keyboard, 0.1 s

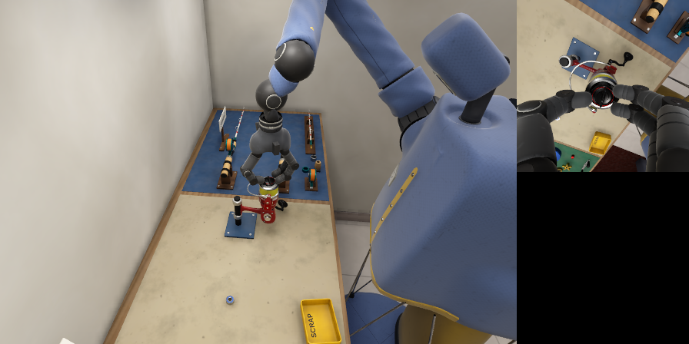R 33 580 707, 0 100 0, 95 0 33, 28, tips 0 -27 159, 15 23 161, -15 23 161. Camera 781, 0 61 79, 100 0 0

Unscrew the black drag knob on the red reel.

> q11 x15
